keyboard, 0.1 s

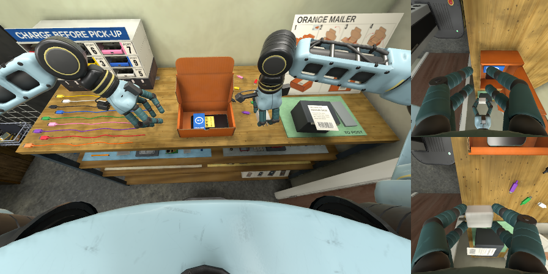R 202 388 297, 23 97 2, -5 -1 100, 41, tips 19 -28 130, 19 28 131, -19 28 131, -19 -28 131. L -157 350 262, 50 86 2, -4 0 100, 22, tips 19 19 131, 19 -19 131, -19 -19 131, -19 19 131. Base. Camera 1351, 0 88 48, 100 0 0

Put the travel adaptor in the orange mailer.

R> a22 f1 s7 x14
